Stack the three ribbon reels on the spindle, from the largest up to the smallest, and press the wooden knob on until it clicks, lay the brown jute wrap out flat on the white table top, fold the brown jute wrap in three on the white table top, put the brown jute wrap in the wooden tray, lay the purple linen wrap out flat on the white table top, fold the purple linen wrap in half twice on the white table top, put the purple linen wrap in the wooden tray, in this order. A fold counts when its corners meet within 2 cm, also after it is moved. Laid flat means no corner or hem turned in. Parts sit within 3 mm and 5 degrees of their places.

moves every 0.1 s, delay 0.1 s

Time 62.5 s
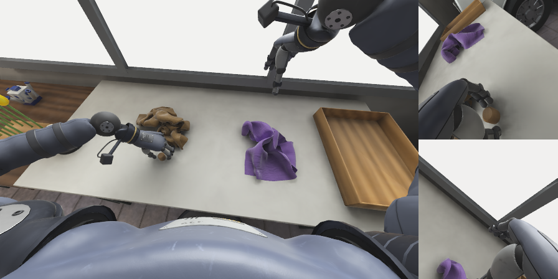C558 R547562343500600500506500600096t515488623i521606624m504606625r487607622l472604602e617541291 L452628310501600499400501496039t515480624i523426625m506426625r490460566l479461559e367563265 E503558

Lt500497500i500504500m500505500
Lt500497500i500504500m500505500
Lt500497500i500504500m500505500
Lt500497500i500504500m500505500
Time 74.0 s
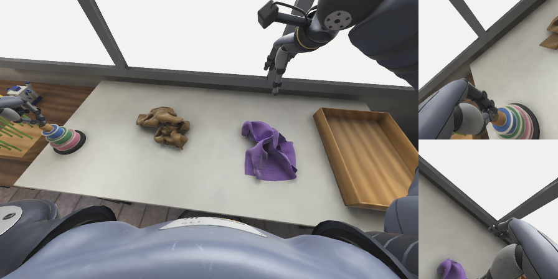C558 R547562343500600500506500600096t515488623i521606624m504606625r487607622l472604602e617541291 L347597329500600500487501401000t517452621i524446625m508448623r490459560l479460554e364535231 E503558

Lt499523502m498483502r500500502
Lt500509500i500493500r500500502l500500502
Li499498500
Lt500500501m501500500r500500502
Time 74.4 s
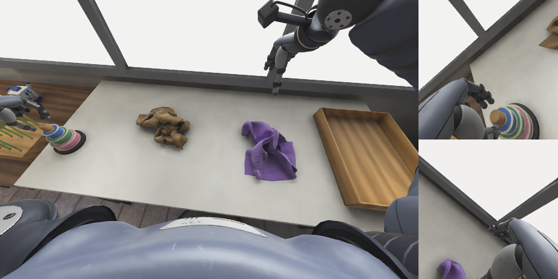C558 R547562343500600500506500600096t515488623i521606624m504606625r487607622l472604602e617541291 L347596329500600500487500401039t515480624i525426626m506426625r490460564l479460558e364534231 E503558

L500502500i499501500r500500502l500501501
L500505500
L500510500
L500513500
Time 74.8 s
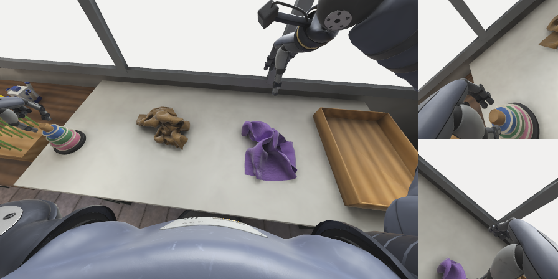C558 R547562343500600500506500600096t515488623i521606624m504606625r487607622l472604602e617541291 L347598330500600500487500401038t515480625i524427626m507426625r490460566l479461560e364535232 E503558

L500511500
L500506500
hold
hold
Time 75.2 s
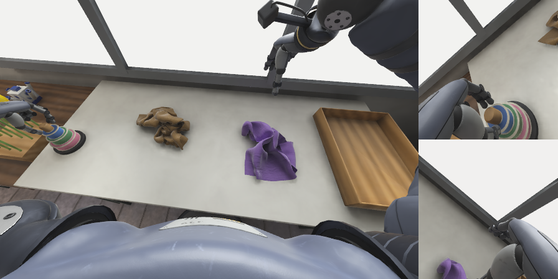C558 R547562343500600500506500600096t515488623i521606624m504606625r487607622l472604602e617541291 L347602330500600500487500401038t515480625i524427626m507426625r490460566l479461560e364535232 E503558

hold
Lt500494500i500506500m500505500
hold
Lt500494500i500506500m500505500
Lt500495500i500507500m500505500
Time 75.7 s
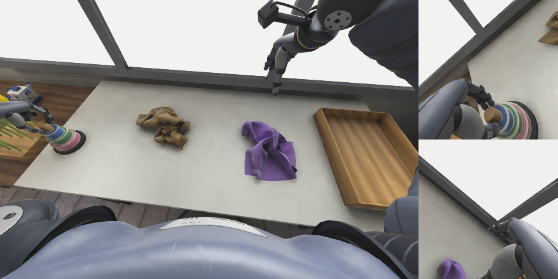C558 R547562343500600500506500600096t515488623i521606624m504606625r487607622l472604602e617541291 L347602330500600500487500401029t515475625i524432626m507431625r490460566l479461560e364535232 E503558

Lt500499500i500507500m500505500
Li500507500m500506500
Li500501499m500506500
Lm500506500
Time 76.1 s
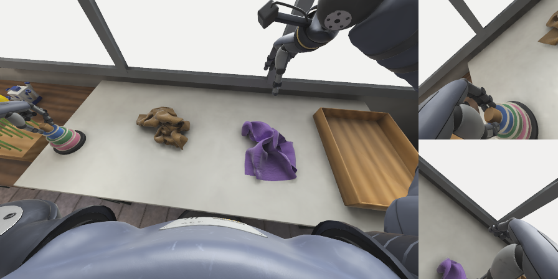C558 R547562343500600500506500600096t515488623i521606624m504606625r487607622l472604602e617541291 L347602330500600500487500401023t515475625i524437627m507436626r490460566l479461560e364535232 E503558

Lt500492498i499505498m500501499r500500499
Lt501491498i499507499r500500497l501499498
Lm499501498l501500497
Lm499503499r500500497
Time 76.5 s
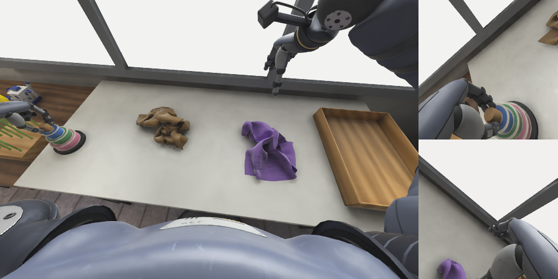C558 R547562343500600500506500600096t515488623i521606624m504606625r487607622l472604602e617541291 L347602330500600500487500401022t515474625i524437626m507437626r490460564l479461559e364535232 E503558

Lr500500497l500500497
hold
hold
L500499500t500492498r499499498l500499499
L500497500l500499499
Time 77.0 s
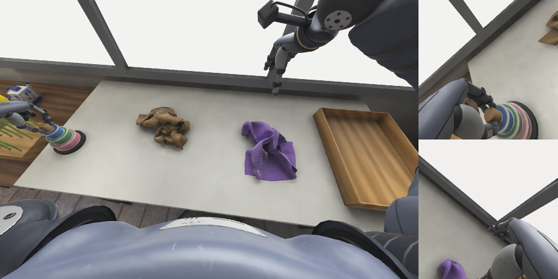C558 R547562343500600500506500600096t515488623i521606624m504606625r487607622l472604602e617541291 L347602330500600500487500401021t515474625i524438626m506437625r491460561l479461555e364535232 E503558

L500495500l500499499
L500495500r500499499l500499499
Lt500491498i499507498r500499499
L500496500r500499498l500500499
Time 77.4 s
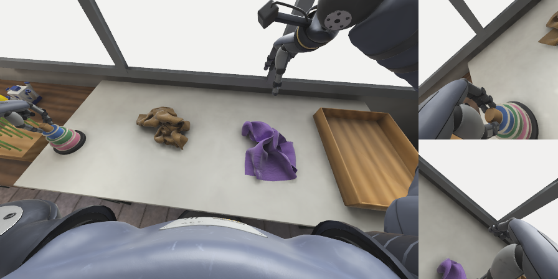C558 R547562343500600500506500600096t515488623i521606624m504606625r487607622l472604602e617541291 L347601329500600500487500401021t515474625i524437626m506437626r490459559l478459554e364535232 E503558

hold
Ll501500499
Lt500493499i499506499
Lt500498500i500502500m500501500l500499500
Lt500501500i500499500m500499500l500500501
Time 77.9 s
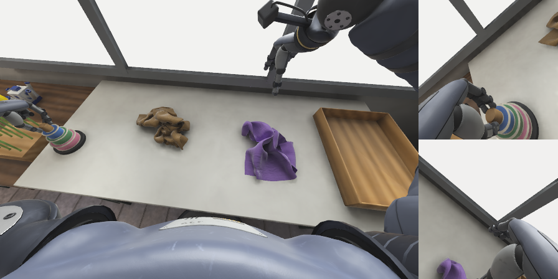C558 R547562343500600500506500600096t515488623i521606624m504606625r487607622l472604602e617541291 L347601330500600500487500401021t515474625i525438627m506438625r490458558l479459553e364535232 E503558

Lt500502500i500497500m500497500r500500501
Lt500503500i500496500m500496500
Lt500504500i500495500m500495500
Lt500509500i499488499m500489500r500500502l500500502
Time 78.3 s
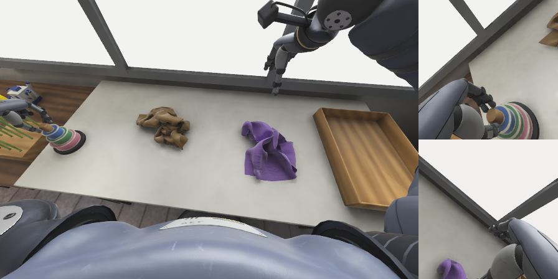C558 R547562343500600500506500600096t515488623i521606624m504606625r487607622l472604602e617541291 L347600330500600500487500401027t515477625i525434627m506434626r490458559l478459554e364535232 E503558

Lt500505500i499490499l500500503
Li499494499l500500502
Lt500499499r500500502l500500502
hold
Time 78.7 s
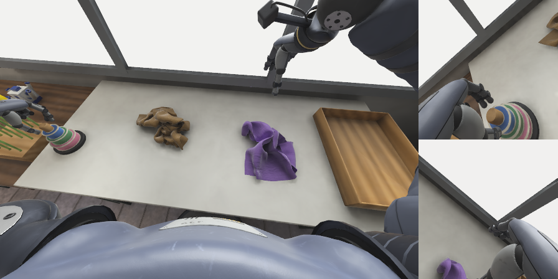C558 R547562343500600500506500600096t515488623i521606624m504606625r487607622l472604602e617541291 L347600330500600500487500401043t515482625i524424626m506424626r490458561l478459557e364535232 E503558

Lr500500502
Lr500500502l501500501
Lr500500502
L501498500r500500502
L501489499l500501501
L500478499r500501501
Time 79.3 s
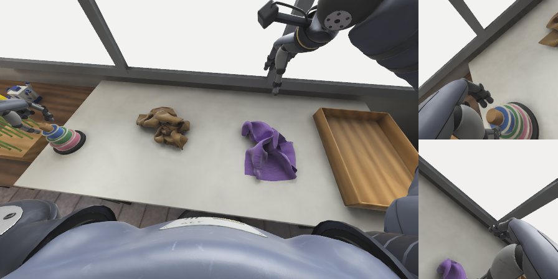C558 R547562343500600500506500600096t515488623i521606624m504606625r487607622l472604602e617541291 L347599330500600500487500401042t515481624i524425626m506424626r490458564l478459558e364535232 E503558

L500470500r500501501
L500467500
L500472500r500501501l501501501
L500480500
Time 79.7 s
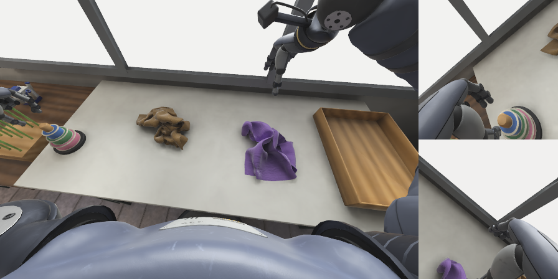C558 R547562343500600500506500600096t515488623i521606624m504606625r487607622l472604602e617541291 L347587330500600500487500401042t515482624i524425626m506424626r490459565l478460559e364534231 E503558

L500490500
hold
L500499500
hold
L500500500
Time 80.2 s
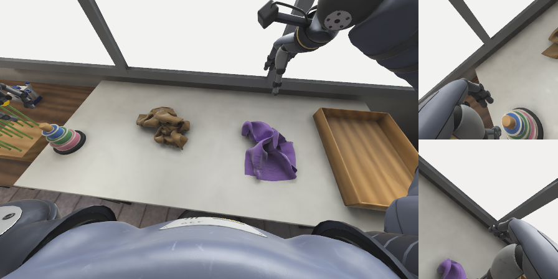C558 R547562343500600500506500600096t515488623i521606624m504606625r487607622l472604602e617541291 L347583330500600500487500401042t515482624i524425626m506424626r490460566l479461560e364533230 E503558

Lt500503501i500496501m500499500r500500501
Lt500513502i499486502m500491501r500502512l500501504
Lt500523501i498478501m499480501r498488541l501499526
Lt500526498i497478498m498475500r497454554l497476546
Lt500518497i498484497m498478499r497436541l492442540
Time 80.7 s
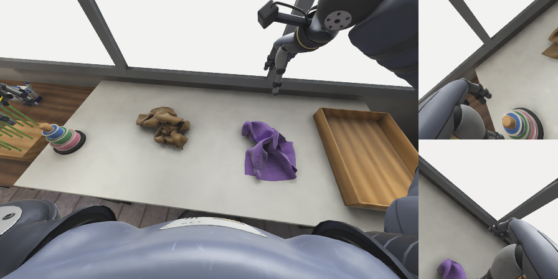C558 R547562343500600500506500600096t515488623i521606624m504606625r487607622l472604602e617541291 L347583330500600500487500401075t515499626i523406627m505411627r489458594l480463576e364533230 E503558

Lr499445515l491440518
Lt500504499i500494498m500495499r501475500l496462499
Lr500490498l500485495
R499501500500499500500t500504501i500496501m500496500r500496500l500497502 L501500500t500492501i500503500m500504499r500503499l501510503
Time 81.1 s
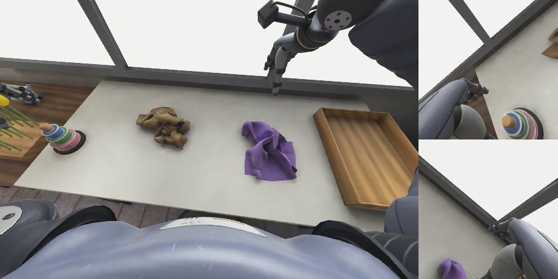C558 R547562343500600500506500600096t515488623i521606624m504606625r487607622l472604602e617541291 L347583330500600500487500401096t515512623i521397625m504394626r488397622l471402606e364533230 E503558

R494505498500496500500t500512501i500488501m500488500r500488500l500491505 L506503503500503500500t500488501i500511500m500512499r500511500l501509504
R487509496500492500500t500511501i500487501m500488500r500488500 L513506506500508500500t500487501m500512500r500512500l501511503
R479515495500488500500t500513500i500488500m500488500r500488500l501491504 L520509509500512500500t500488500i500507499m500513500r500512500l500503500
R473519494500484500500t500512500i500489500m500488500r500488500l501491503 L525511511500515500500t500487500i500508499m500513500r500511500l500503500
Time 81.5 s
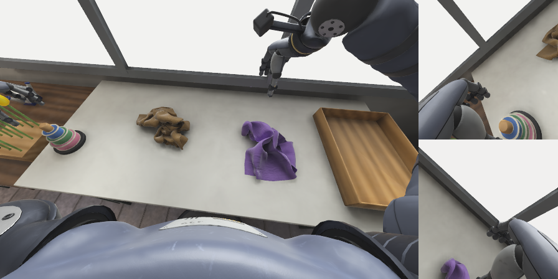C558 R543565342500600500497500600080t515499624i521593626m504595625r488595622l472596607e617542291 L351584331500600500479500402078t515500624i521408626m504405625r488407622l473413610e364534232 E503558

R471521492500482500500t500512500i500489500m500488500r500488500l501491502 L527513512500516500500t500488500i500512500m500512500r500512500l500504500
R470521492500482500500t500506500i500495500m500489500r500490500l500492501 L528513512500517500500t500495500m500505500r500505500l500504500
R470521492500482501500t500504500i500496500m500495500r500495500l500494500 L528513512500517500500t500496500i500505500m500505500r500504500
R470521492500482501500t500499500i500500499m500500499r500497500l500496500 L528513513500517500500i500501500m500501500
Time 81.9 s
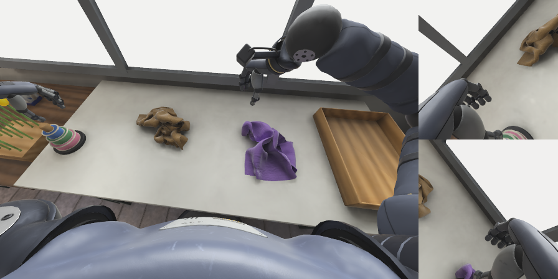C558 R530574339500600500471500596056t515511624i521582626m504581625r488581622l473585609e613547295 L363590337500600500455500411055t515488624i521419625m504417625r488418622l473418609e363539238 E503558

R471522492500482500500t500511499i500494499m500498499r500499500l500498500 L528513513500516500500t500488499i500505500m500504500
R470522492500482500500t500502500i500498500m500499500 L528512513500516500500t500497500i500503500m500501500
R470521492500482501500t501511499i500494500m500496500e487510509 L528513512500517500500t501487498i500508499m500505499
R471521493500482501500t500498501i500501501m500500501 L528513512500517500500t500505500i500498500m500501500
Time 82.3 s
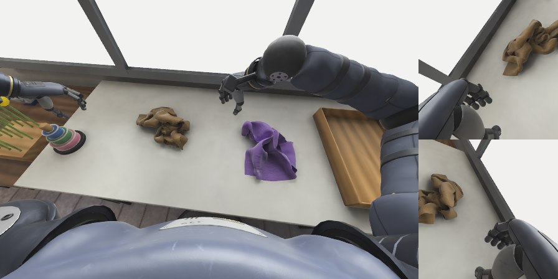C558 R517583335500600500445500584048t515516624i521579625m504580625r488580622l473582609e608553299 L375596342500600500434500425044t515481624i521423625m504420625r488420622l473418609e363545246 E503558

R471520493500482500500t500498500i500501500 L528513512500517500500
R470521492500482500500 L528512513500517500500m500498501
R470521492500482501500 L528512513500516500500
R470521492500483501500t500499500 L529513512500516500500
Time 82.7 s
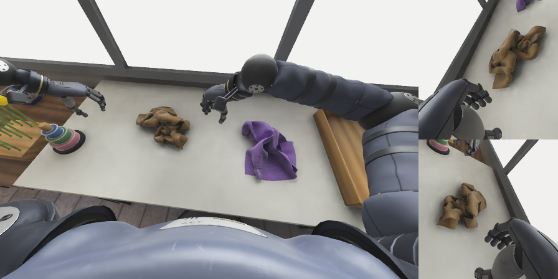C558 R503592332500600500424500565049t515515624i521579625m504579626r488580622l473582609e601558303 L388601348500600500417500445049t515485624i521421625m504421625r488420622l473418609e364552257 E503558

R471521492500483500500 L529513512500517500500
R471521492500482500500 L528513512500517499500
R470521492500482501500 L528513513500517500500e513512528
R470521492500482501500 L528513512500517500500
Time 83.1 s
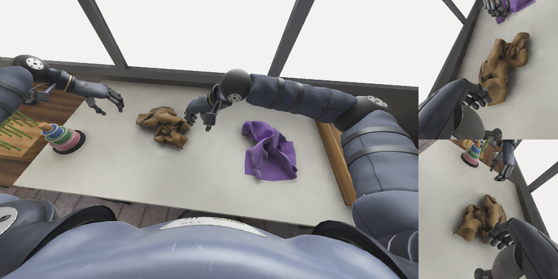C558 R490602329500600500410500543050t515514624i521579625m504579626r488580622l473582609e592564307 L400607353500600500405500468049t515485624i521421625m504421625r488420622l473418609e368560269 E503558

R471521492500482500500 L528512512500517500500
R471521492500483500500 L527513512500516500500
R474518494500485500500 L524511511500514500500
R479514495500487501500 L520509508500511500500
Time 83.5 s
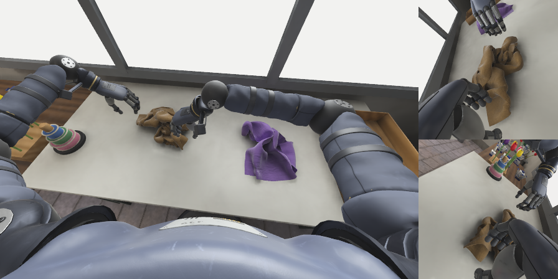C558 R477612325500600500401500517050t515514624i521579625m504579626r488580622l473582609e581569310 L412613359500600500400500493049t515485624i521421625m504421625r488420622l473418609e376566282 E503558

R486510496500491501500 L514506506500508500500
R491506497500494500500 L510503504500506500500
R495503498 L505501501
R499501499 L501501500
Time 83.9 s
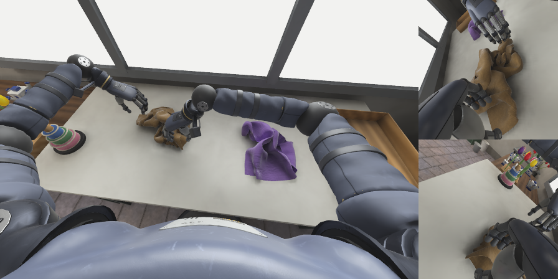C558 R471616324500600500400500504050t515514624i521579625m504579626r488580622l473582609e573572311 L418616361500600500400500504049t515485624i521421625m504421625r488420622l473418609e381568289 E503558

hold
hold
R500511500501500500500 L499511501
R500522501e501509497 L497522502
R500525501e500509497 L497525502
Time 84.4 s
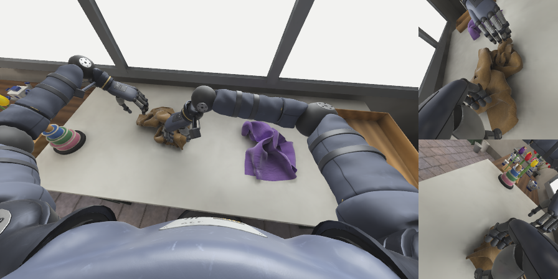C558 R471618324500600500400500504050t515514624i521579625m504579626r488580622l473582609e573573311 L418618361500600500400500504049t515485624i521421625m504421625r488420622l473418609e381569289 E503558

R500522501 L498521503501500500500
R500518500 L500518501
R500514499 L500514500
R500508499 L500508500
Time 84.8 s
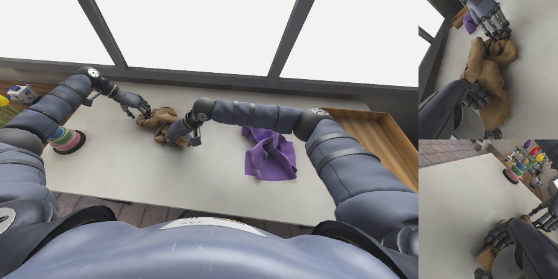C558 R471627324500600500400500504050t515514624i521579625m504580626r488580622l473582609e573577310 L417627362500600500400500504049t515485624i521421625m504421625r488420622l473418609e383573290 E503558

hold
hold
Rt500504500i500496500m500497501r500496500l500496500 Lt500495500i500504500m500504500r500504500l500503500
Rt500505500i500495500m500496501r500495500l500495500 Li500505500m500505500r500505500l500504500
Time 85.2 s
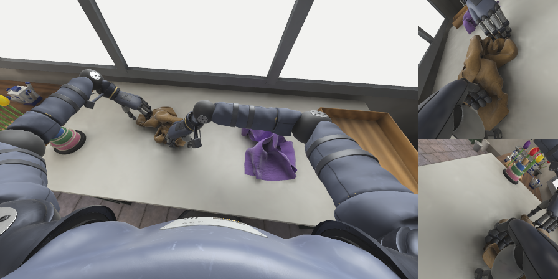C558 R470628324499600501400499504049t515514624i521579625m504578625r488579622l473582609e573578310 L417629362501600501400501504049t515485624i521421625m504421625r488420622l473418609e383573290 E503558

R501504500499500499500t500505500r500495500l500495500 Lt500495500r500505500l500504500
Rt500504500i500495500m500496501r500495500l500495500 Lt500496500i500505500m500505500r500505500l500504500
Rt500504500i500496500m500496501r500495500l500495500 Li500505500m500505500r500505500l500504500
Rt500504500i500496500m500496501r500495500l500495500 Lt500497500i500505500r500505500l500504500
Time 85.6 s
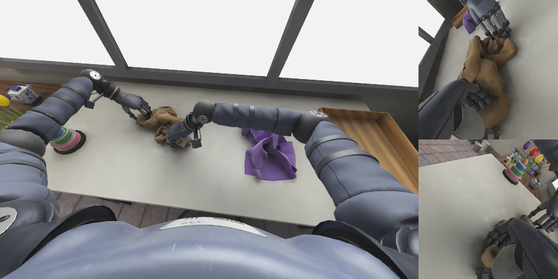C558 R470628324499600501400498504038t515520624i521573625m504574625r488573622l473575609e573578310 L417629362501600501400501504038t515480624i521426625m504427625r488426622l472424609e383573290 E503558

R502504501t500504500i500496500m500496501r500495500l500495500 Lt500497500i500505500m500505500r500505500l500504500
Rt500504500i500496500m500496501r500495500l500495500 Lt500497500i500505500m500505500r500505500l500504500
Rt500504500i500496500m500496501r500495500l500495500 Lt500497500i500505500m500505500r500505500l500505500
Rt500504500i500496500m500496501r500495500l500495500 Lt500497500i500505500m500505500r500505500l500505500
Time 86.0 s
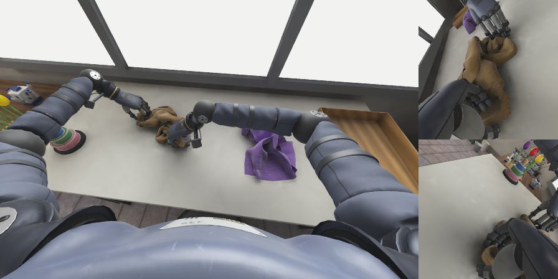C558 R470628324499600501400499504029t515525624i521568625m504568625r487568622l473569609e573578310 L417629362501600501400501504030t515476624i521430625m504432625r488433622l472429609e383573290 E503558

Rt500504500i500496500m500496501r500495500l500495500 Lt500496500i500505500m500505500r500505500l500505500
Rt500505500i500496500m500496501r500495500l500495500 Li500505500m500505500r500506500l500505500
Rt500505500i500496500m500497501r500495500l500495500 Lt500496500i500505500m500505500r500506500l500506500
Rt500505500i500495500m500497501r500495500l500495500 Lt500496500i500505500m500505500r500506500l500506500
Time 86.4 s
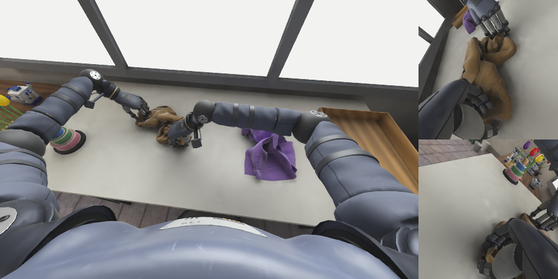C558 R470628324499600501400499504018t515529625i521563625m504562624r487562622l473563609e573578310 L417629362501600501400501504021t515473624i521436625m504438625r488439622l472435609e383573290 E503558

Rt500505500i500495500m500497501r500495500l500495500 Lt500496500i500505500m500505500r500506500l500506500
Rt499505500i500495500m500497501r500495500l500495500 Lt499496500i500505500m500505500r500506500l500506500
Rt499506500i500495500m500496501r500494500l500495500 Lt499496500i500505500m500505500r500506500l500506500
Rt499507499i500495500m500502501r500494500l500495500 Lt500496500i500505500m500505500r500506500l501506500
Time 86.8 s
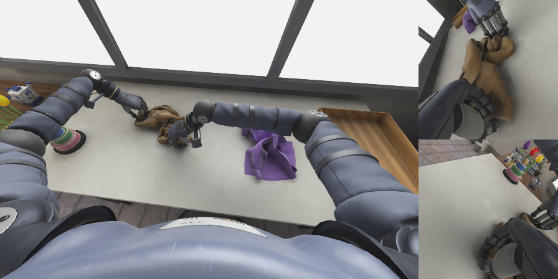C558 R470628324499600501400499504011t515532625i521557625m504559625r487556622l473557609e573578310 L417629363501600501400501504010t515468624i521442625m504444625r488446622l472443610e383573290 E503558

Rt500509499i500495500r500494500l500495500 Lt500495500i500505500m500505500r500506500l501506500
Rt500504499i500495500m500502500r500494500l500495500 Lt500495500i500505500m500505500l501506500
Ri500494500l500496500 Lt500495500i500505500m500505500
Ri500493499r500497499 Lt500493500i500506499m500505500
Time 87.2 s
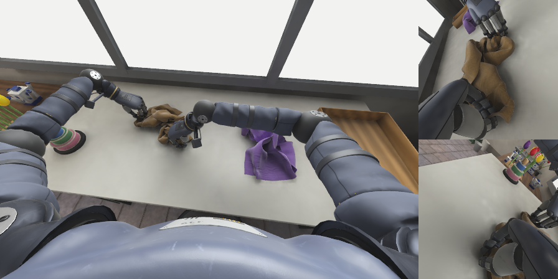C558 R471628324499600501400499504005t515536625i521552626m504560624r487550622l472551609e573578310 L417628363501600501400501504002t515465625i521447626m504449626r488453622l473450610e383573290 E503558

Rt501514496m500499500r500502499l500502500 Lt500496499i500504499m500501499
Rt502525491i499490495m500496499l500503500 Lt502485495i499509497m500504498
Rt503532486i498487493m501494498 Lt503474489i499514494m501508496
Lt504467485i498517492m501510495
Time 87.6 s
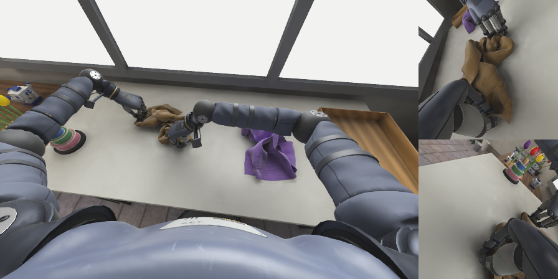C558 R471628324499600501400499504000t515540624i522550625m504559624r487550621l473552609e573578310 L417628363500600501400500504000t514464625i521450626m504451625r488453622l473451610e383573290 E503558

hold
hold
Lt504469486i496516493
hold
hold
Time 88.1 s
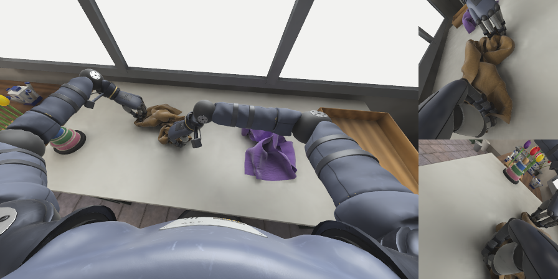C558 R471628324499600501400499504000t511544623i518550625m504557624r487551621l473552609e573578310 L417628363500600501400500504000t514462625i523450626m505451625r488453622l473451610e383573290 E503558

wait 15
R501501500 L500501500
R501490500 L500490500
R500477501 L500477500
R500471500 L500471500e495486500
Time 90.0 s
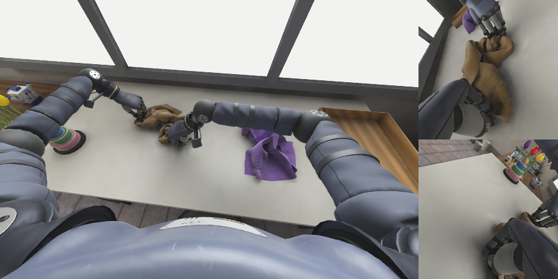C558 R471627324500600501400500504000t510544623i517550624m504557624r487551621l473552609e573577310 L417627362500600500400500504000t514462625i522450626m505451625r488453622l473451610e383573290 E503558

R500475499 L500474499
R500485500 L500485499
hold
R500500500
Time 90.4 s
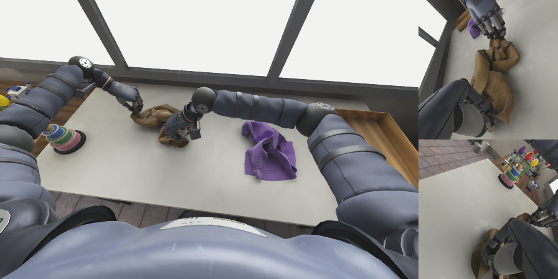C558 R471617324500600500400500504000t510544623i517550624m505557624r487551621l472552609e573573312 L417617362500600501400500504000t514462625i522450626m505451625r488453622l473451610e381568290 E503558

hold
hold
R508488500501503501500 L496488493500499499500
R516476501501506503500 L491475486500497497500
